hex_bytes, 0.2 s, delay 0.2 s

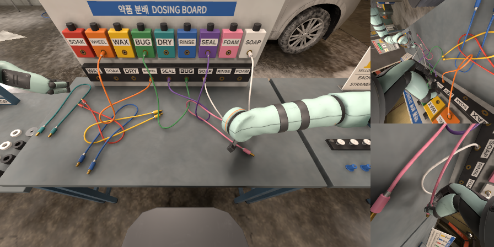R 261 434 291, 80 60 -3, -16 27 95, 6, tips 14 33 104, 15 52 93, 4 51 107. L -348 252 319, -1 60 80, -95 -27 18, 0, tips 15 -31 91, 15 -48 92, 5 -37 63. Base. Head 0 45. Camera 1327, 0 81 58, 100 0 0

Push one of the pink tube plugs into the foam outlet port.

6F08518486627706B7FFF800800800800800800800800800800800800800800800FEB800800800800800800800800800800800800800800
